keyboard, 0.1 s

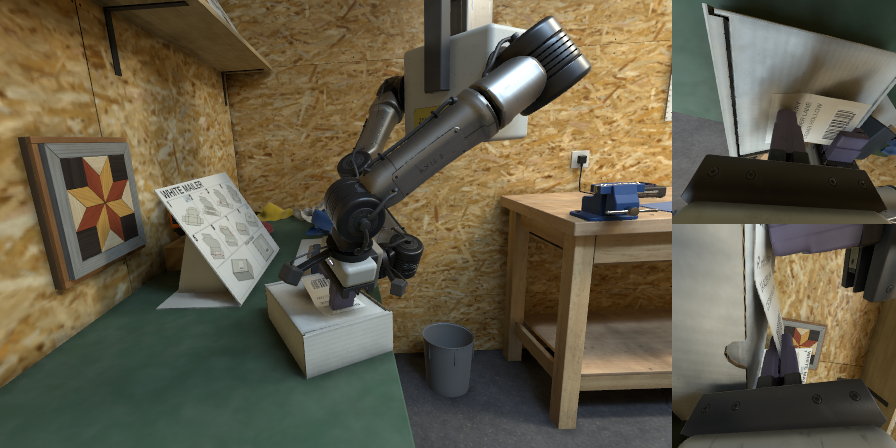R -30 245 659, -91 0 -42, 15 -93 -33, 0. L -6 259 564, -14 94 31, -39 -34 85, 0. Base. Camera 343, -1 22 97, 100 6 0

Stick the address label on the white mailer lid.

R> x1
